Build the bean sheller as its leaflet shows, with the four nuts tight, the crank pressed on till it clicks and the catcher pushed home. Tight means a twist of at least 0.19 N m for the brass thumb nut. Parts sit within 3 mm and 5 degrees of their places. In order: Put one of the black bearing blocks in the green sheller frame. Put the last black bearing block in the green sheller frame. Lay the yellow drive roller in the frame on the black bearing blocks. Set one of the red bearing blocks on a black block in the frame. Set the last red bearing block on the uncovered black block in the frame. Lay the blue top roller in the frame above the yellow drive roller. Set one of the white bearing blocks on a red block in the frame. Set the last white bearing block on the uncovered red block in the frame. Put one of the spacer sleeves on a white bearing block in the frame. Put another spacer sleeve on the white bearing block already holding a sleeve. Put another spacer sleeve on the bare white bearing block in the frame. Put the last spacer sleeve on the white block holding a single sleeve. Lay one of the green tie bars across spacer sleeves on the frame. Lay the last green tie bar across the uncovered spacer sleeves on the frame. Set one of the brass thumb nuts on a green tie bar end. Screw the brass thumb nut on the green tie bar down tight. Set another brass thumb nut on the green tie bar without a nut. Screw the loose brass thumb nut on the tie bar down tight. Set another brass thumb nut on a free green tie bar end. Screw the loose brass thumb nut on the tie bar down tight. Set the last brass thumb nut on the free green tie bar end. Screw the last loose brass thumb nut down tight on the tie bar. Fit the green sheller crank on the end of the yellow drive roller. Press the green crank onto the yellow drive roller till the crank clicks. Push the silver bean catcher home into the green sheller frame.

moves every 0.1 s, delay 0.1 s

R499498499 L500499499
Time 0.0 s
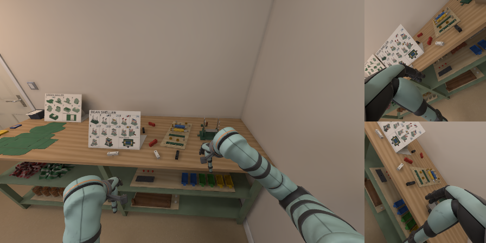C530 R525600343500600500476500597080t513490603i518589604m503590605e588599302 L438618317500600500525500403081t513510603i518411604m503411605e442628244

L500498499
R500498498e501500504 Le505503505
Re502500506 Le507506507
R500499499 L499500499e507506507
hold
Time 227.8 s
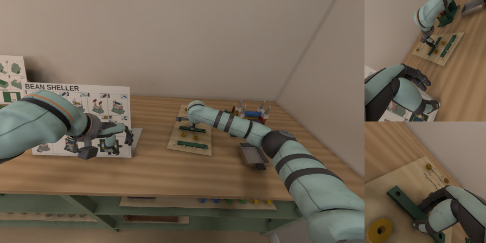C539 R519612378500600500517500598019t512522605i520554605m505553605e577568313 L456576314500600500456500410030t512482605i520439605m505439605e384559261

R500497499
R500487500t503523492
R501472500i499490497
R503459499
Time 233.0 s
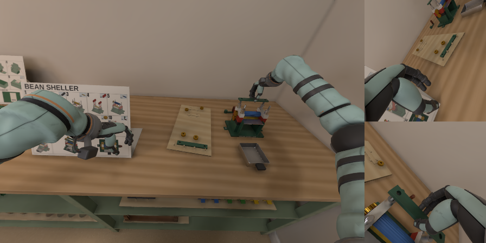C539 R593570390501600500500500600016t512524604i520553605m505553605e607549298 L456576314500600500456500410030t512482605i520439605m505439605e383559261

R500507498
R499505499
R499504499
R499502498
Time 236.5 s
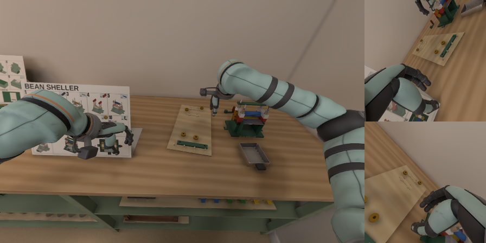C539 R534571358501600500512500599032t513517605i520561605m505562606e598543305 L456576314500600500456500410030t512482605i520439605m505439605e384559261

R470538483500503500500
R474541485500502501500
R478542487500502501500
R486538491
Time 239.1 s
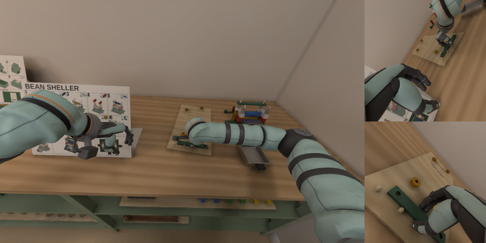C539 R517612350500600500517500599026t513520604i520559605m506559605e586564310 L456576314500600500456500410030t512482605i520439605m505439605e384559261

Rt500504500i500495500m500495500
Rt500504500i500494500m500495500
Rt500499500i500493499m500497500
R500502497i500492499m499500500
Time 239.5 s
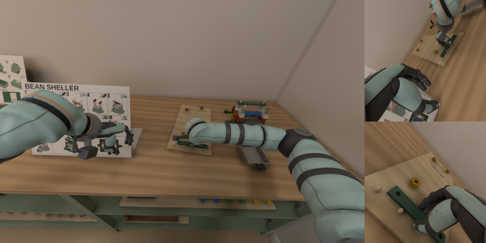C539 R517612350500600501517499599021t513521604i520557606m506554606e586564310 L456576314500600500456500410030t512482605i520439605m505439605e384559261

Ri500492499
Ri500493499
Ri500492499
Ri499491499
Ri499491499
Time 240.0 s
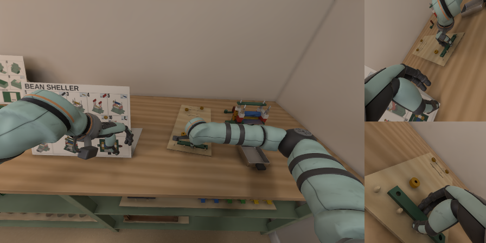C539 R517612350500600501517499599021t513520604i521554606m505554606e586564310 L456576314500600500456500410030t512482605i520439605m505439605e384559261

Ri499489498
Ri499488498m501500500
Rt501508499i498490497m500496499
R499503497t501518495i497487495m500492496
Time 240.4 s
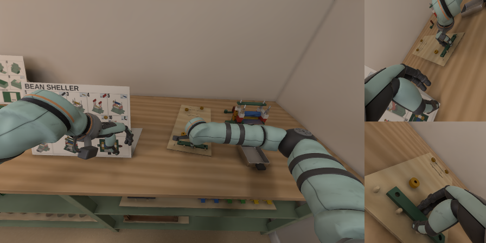C539 R517611350500600502517498599021t513519604i522552607m505554606e586564310 L456576314500600500456500410030t512482605i520439605m505439605e384559261

R499501497t502525492i496484493m499489495
R499492497t502523492
R500480498i496483494m500490496
R502464499499499500500
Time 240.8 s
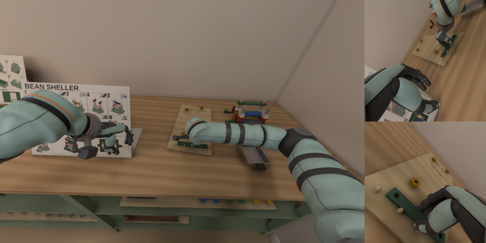C539 R517610350500600501517499599011t512525603i521549606m505550604e586563310 L456576314500600500456500410030t512482605i520439605m505439605e384559261

R506453500t503520493
R515450503500499500500e510477497
R524452507500498500500e518479492
R530455510500498500500
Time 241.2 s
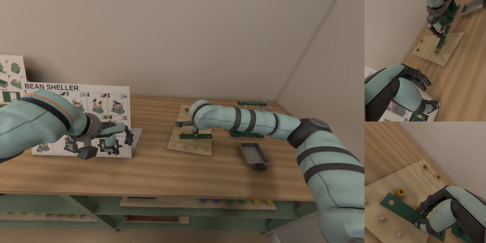C539 R520593351500600500516500599010t510524604i520545605m506548603e590554310 L456576313500600500456500410030t512482605i520439605m505439605e384558261

R533458511500498500500
R536461512500497500500
R539466513500497499500
R543473515500497499500
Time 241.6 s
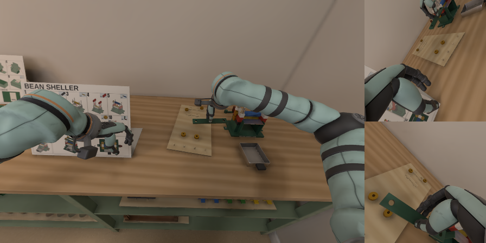C539 R534575356500600500512500599010t510524604i520545605m506548603e600544303 L456576314500600500456500410030t512482605i520439605m505439605e384559261

R546479516500498500500
R548487516500498500500
R550492517500497500500
R550495517
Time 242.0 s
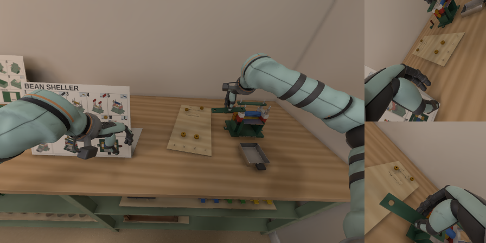C539 R554566363500600499508501600010t510524604i520545605m506548603e610541295 L456576314500600500456500410030t512482605i520439605m505439605e384559261

R550496517501498499500
R550495517501497499500
R549495516
R545496515500498499500
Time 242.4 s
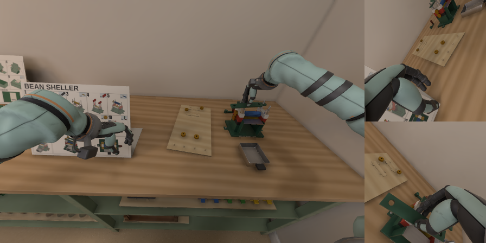C539 R576564371500600500504500600010t510524604i520545605m506548603e615540288 L456576314500600500456500410030t512482605i520439605m505439605e383559261

R539497513500498499500
R524500508
R509502502
R501501499
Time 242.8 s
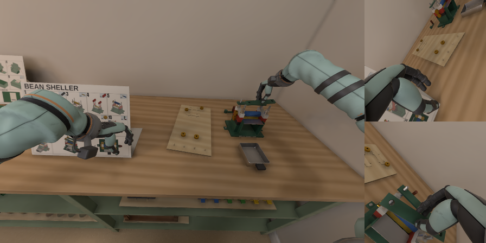C539 R593564377500600499501501600010t510524604i520545605m506548603e616541287 L456576314500600500456500410030t512482605i520439605m505439605e383559261

R499499498
hold
hold
hold
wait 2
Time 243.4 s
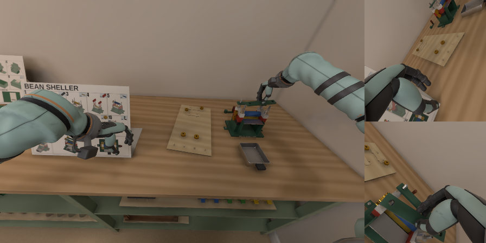C539 R593565377500600499501501600010t510524604i520545605m506548603e616541286 L456576314500600500456500410030t512482605i520439605m505439605e383559261

R498498498
hold
hold
hold
R499498500497502500500
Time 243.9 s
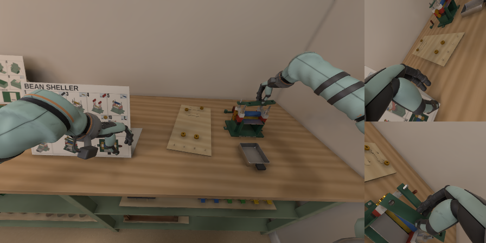C539 R593565377500600500501500600010t510524604i520545605m506548603e616541286 L456576314500600500456500410030t512482605i520439605m505439605e383559261

R499499501493505499500
R498499502492507499500
R498499502492507499500
R498499502491507499500
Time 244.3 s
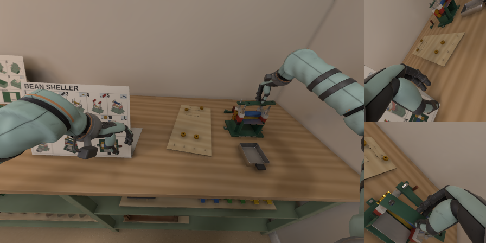C539 R593566378501599490509510599010t510524604i520545605m506548603e613542291 L456576314500600500456500410030t512482605i520439605m505439605e383559261

R498500502491507498500
R499500502491506498500
R499499501492506499500
hold
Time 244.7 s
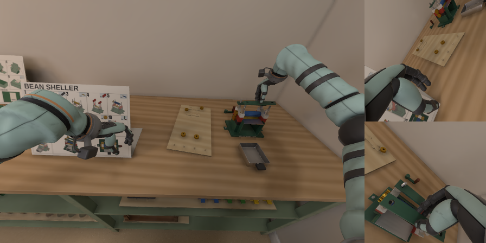C539 R593566379500597476519524595010t510524604i520545605m506548603e606541298 L456576314500600500456500410030t512482605i520439605m505439605e383558261

R499498499499501499500
hold
R499498498
hold
R499499498
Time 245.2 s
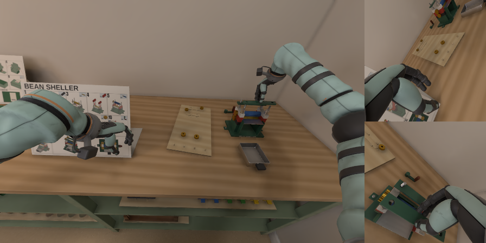C539 R593566379501596473521526594010t510524604i520545605m506548603e604541300 L456576313500600500456500410030t512482605i520439605m505439605e383558261

R500500499
R500501499
R499502498
hold
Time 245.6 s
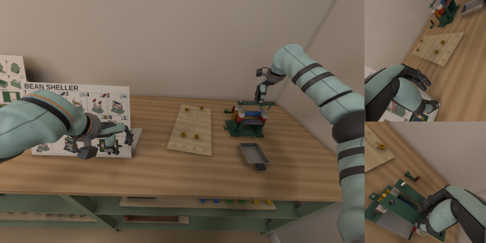C539 R593567379501596473521526594010t510524604i520545605m506548603e604541300 L456576313500600500456500410030t512482605i520439605m505439605e383558261

hold
hold
R499499499
hold
R500501498
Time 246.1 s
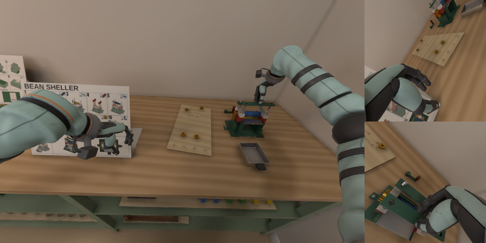C539 R593568379501596473521526594010t510524604i520545605m506548603e604542300 L456576313500600500456500410030t512482605i520439605m505439605e383558261

R500502498
R499501498
hold
hold
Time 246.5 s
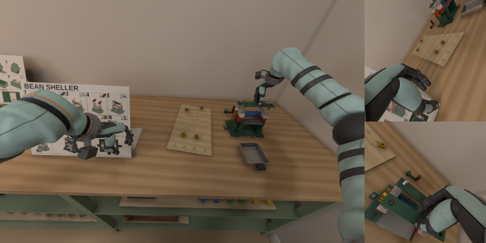C539 R593569379501596473521526594010t510524604i520545605m506548603e604542299 L456576313500600500456500410030t512482605i520439605m505439605e383558261

hold
R500502499
R500507499500501500500
R499508498
R499507498
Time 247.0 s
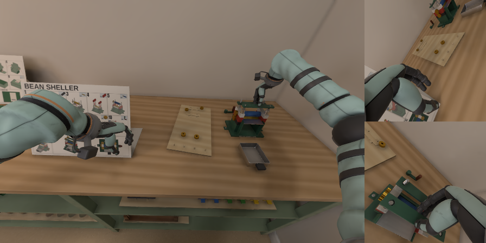C539 R593571379500596473522526594010t510524604i520545605m506548603e605543299 L456576314500600500456500410030t512482605i520439605m505439605e383559261

R500506498
R499504498
R499501498
hold
